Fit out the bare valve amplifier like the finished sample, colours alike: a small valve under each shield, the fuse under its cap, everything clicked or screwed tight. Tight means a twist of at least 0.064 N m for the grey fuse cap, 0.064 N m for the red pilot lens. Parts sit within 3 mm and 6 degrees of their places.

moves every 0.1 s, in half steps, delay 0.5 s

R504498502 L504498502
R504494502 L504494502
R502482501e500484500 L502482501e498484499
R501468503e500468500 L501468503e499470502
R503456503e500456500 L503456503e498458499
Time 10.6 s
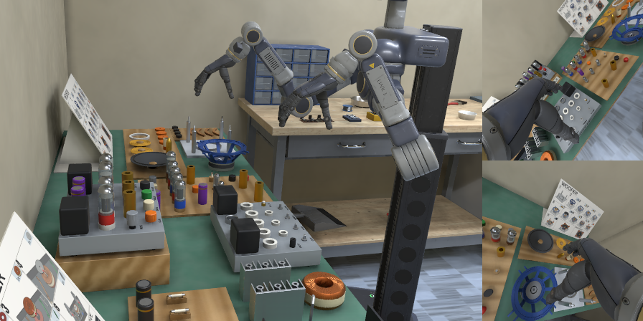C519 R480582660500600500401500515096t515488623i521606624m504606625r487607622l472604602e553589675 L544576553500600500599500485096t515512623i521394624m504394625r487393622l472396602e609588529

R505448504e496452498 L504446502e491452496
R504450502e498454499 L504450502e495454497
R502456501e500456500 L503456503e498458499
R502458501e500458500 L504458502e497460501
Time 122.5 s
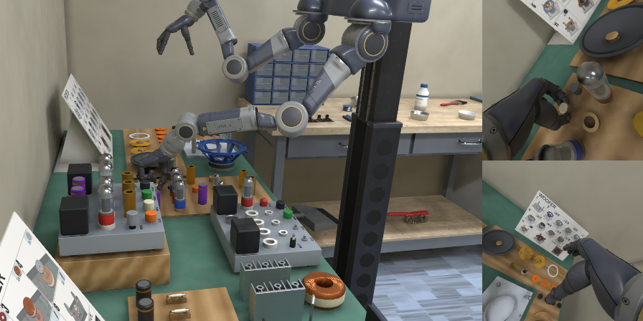C519 R440555716500600500403500475096t515488623i521606624m504606625r487607622l472604602e498566698 L438645601500600500596500473019t515471624i524438626m506437626r490459566l479461560e539582584

L531404480500496500500t501485496m500507497r500500497l500500498e510498472
L548418467500494500500t501484495i498508498m500508497r500500497l500500498e523506469
L563434456501492499500t501483495l500500498
L575456446501490499500r500499497l500499498
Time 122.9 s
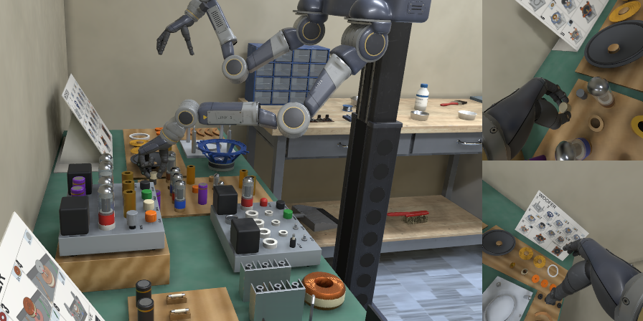C519 R440555716500600500403500475096t515488623i521606624m504606625r487607622l472604602e498566698 L438632601500600500596500473016t515469624i524437625m506438625r490460563l479461557e540582582

L584476440500488500500i499509497
L586490440500488497500
L585498439500488497500r499499499l500499499
L587500438500488500500
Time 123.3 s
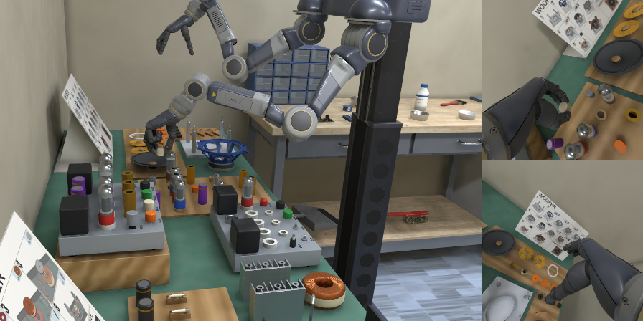C519 R440556716500600500403500475096t515488623i521606624m504606625r487607622l472604602e498566698 L446613595499600500597500477015t516468624i524437625m507438625r491460559l479460553e544583576

L587500438500488500500
L587500438500488497500r500498499
L586500440500488497500
L586500440500488500500
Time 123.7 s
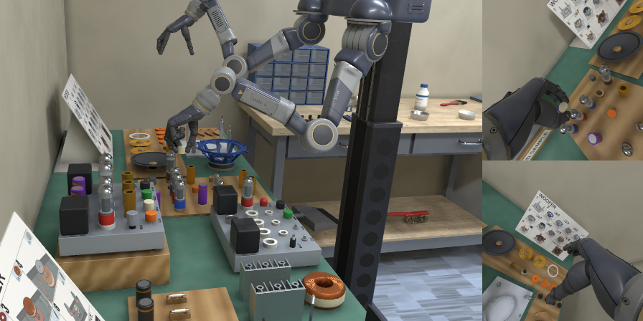C519 R440555715500600500403500475096t515488623i521606624m504606625r487607622l472604602e498566698 L464608582500600500599500486015t516468624i525438625m507438625r491459557l479459552e557590574

L587502438500488500500
L587500438500488497500
L585498439500488497500
L585500439499488499500
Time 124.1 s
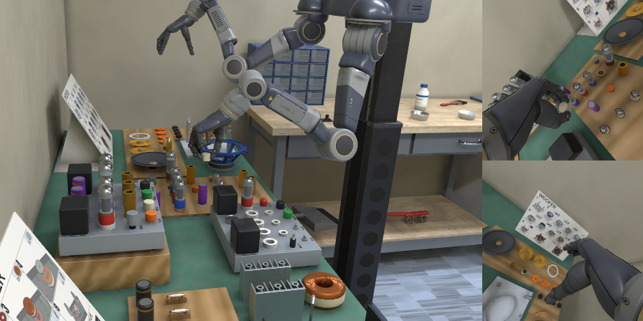C519 R440555715500600500403500475096t515488623i521606624m504606625r487607622l472604602e498566698 L483607569500600500600500495015t516468624i525438625m507438625r490457556l478459551e571597577

L585500439500488500500
L585498439500488500500t500487496i498507498
L584500440500488500500t500488496i498506498m499507497
L578508446500490497500t500489496
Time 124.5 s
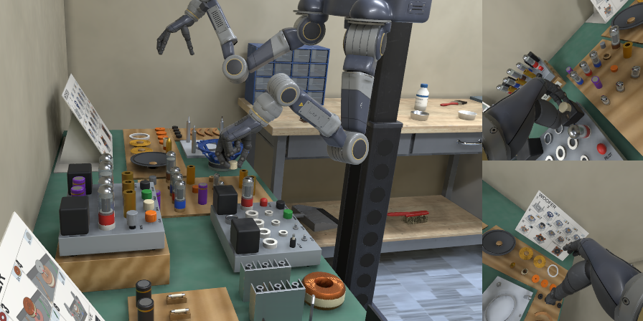C519 R440555715500600500403500475096t515488623i521606624m504606625r487607622l472604602e498566698 L501607555500600500600500505015t516468624i525438625m507438625r490457556l478459551e581600584

L570514452500490497500m500506497
L557522459500492500500t500489497m500506498
L547530468500494500500
L537538475499494499500
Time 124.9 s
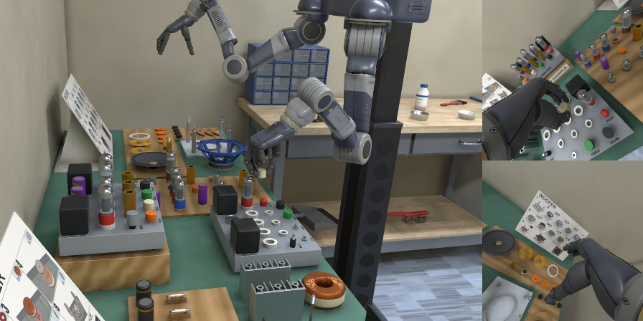C519 R440555715500600500403500475096t515488623i521606624m504606625r487607622l472604602e498566698 L520607541499600500599501514015t515468624i524438625m507438625r490457556l478459551e586602589

L532544479499494499500
L525552486
L517554490500498500500
L509550495
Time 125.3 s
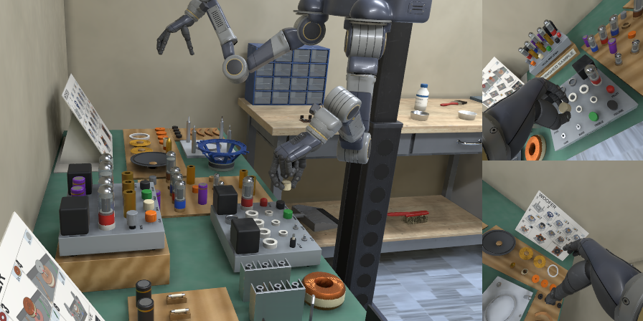C519 R440555715500600500403500475096t515488623i521606624m504606625r487607622l472604602e498566698 L534611531499600500598501521016t515469624i524438625m506438625r490457556l478459551e587602591

L504540499
L503522500
hold
hold
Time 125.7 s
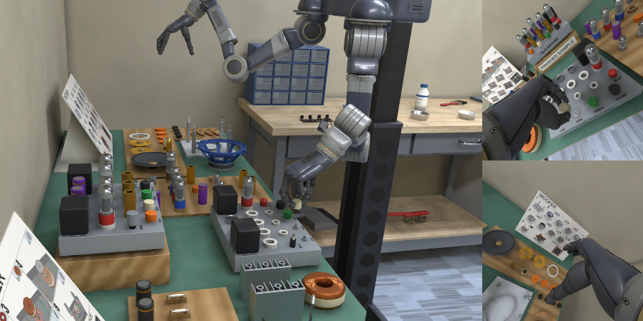C519 R440555715500600500403500475096t515488623i521606624m504606625r487607622l472604602e498566698 L540622527500600500597500524016t515469624i524438625m506438625r490457556l478459551e588602595

hold
hold
hold
L501502501501500504500t501486496m500507497
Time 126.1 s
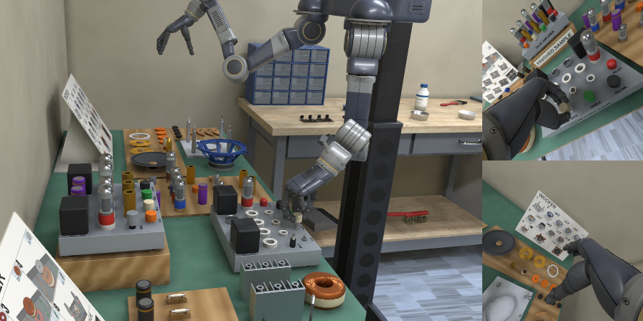C519 R440555715500600500403500475096t515488623i521606624m504606625r487607622l472604602e498566698 L541629526500600500597500525016t515469624i524438625m506438625r490457556l478459551e588603598

L500504500501500507500t501485496i499507498
L501510501
L501516501
L501518501
L501516501t501489497i499505499m500506498
L501512501500502500500t500496499i500502499m500502499
Lt500501500i500499500m500499500
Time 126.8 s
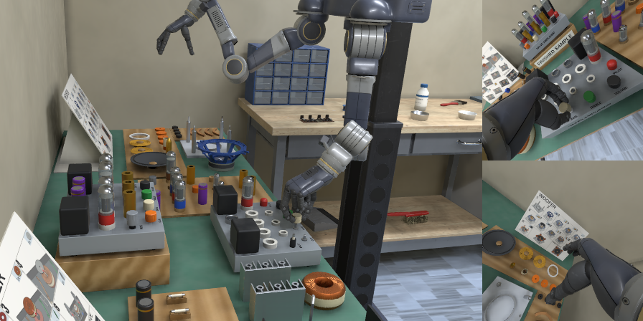C519 R440555715500600500403500475096t515488623i521606624m504606625r487607622l472604602e498566698 L541630526498600501597502524015t515469624i524438625m506438625r490457556l478459551e588603599

Lt500502500i500498500m500498500
L503498500500498500500t500503500i500496500m500496500
L503486500t500504500i500495500m500495500
L501472501t500506500i500494500m500493500r500502504l500500503
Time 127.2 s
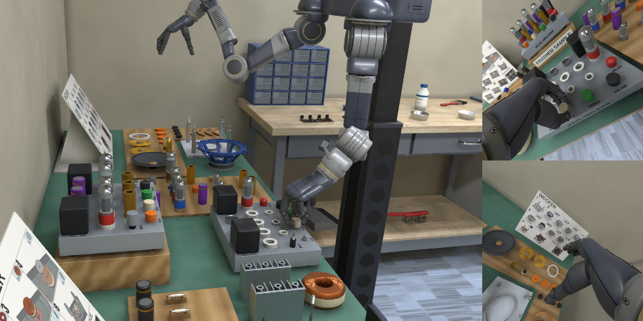C519 R440555715500600500403500475096t515488623i521606624m504606625r487607622l472604602e498566698 L541633527497600501597503525015t515469624i524438625m506438625r490457556l478459551e589603600

L500474500499500499500t500504500m500495500r500501503l500501503
L500482500497500494500r500502507l501502506
Lr500501504
Li499500500r500500504l500500503
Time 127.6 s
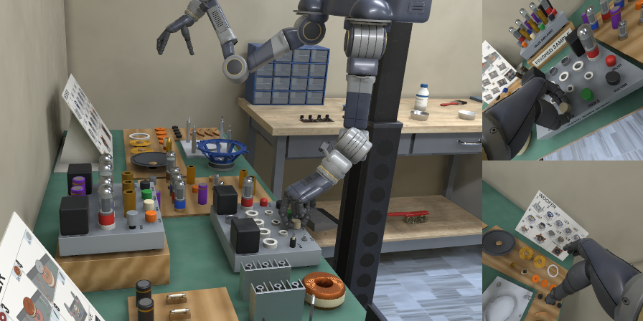C519 R440555715500600500403500475096t515488623i521606624m504606625r487607622l472604602e498566698 L541634527497600501597502524021t515471625i524436625m506436625r490457556l478459551e589603600

Lr500500502l500500502
Lt501494500i500505500m500505500r500501503l500501502
Li500505500
Li500505500m500505500
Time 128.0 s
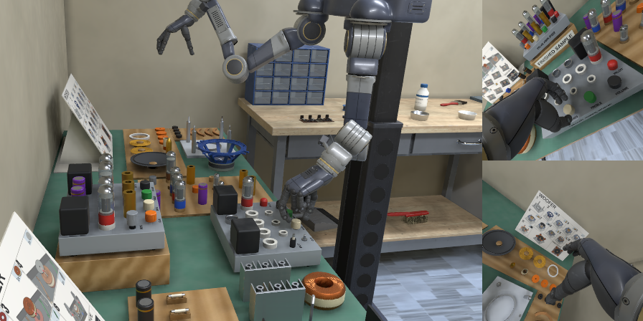C519 R440555715500600500403500475096t515488623i521606624m504606625r487607622l472604602e498566698 L540629526499600500597501525032t514476624i524430625m506429625r490458560l478460555e588603599

Lt500495500i500505500m500505500
Li500505500m500505500
Lt500496500i500505500m500505500
Lt500495500i500505500m500505500
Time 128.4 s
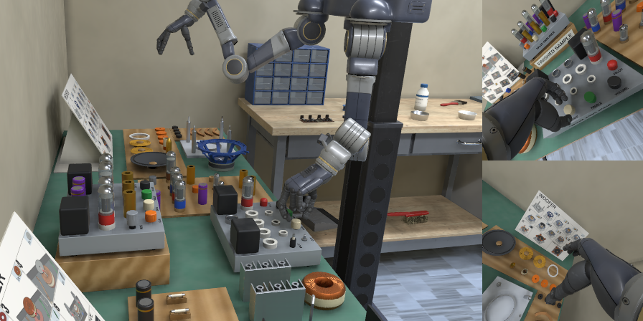C519 R440555715500600500403500475096t515488623i521606624m504606625r487607622l472604602e498566698 L540629526500600500597500525027t515474625i524432625m506432625r490459565l479461559e588603598

Lt500495500i500505500m500505500
Lt500495500i500506500m500505500
Lt500495500i500506500m500505500
Lt500495500i500506500m500505500
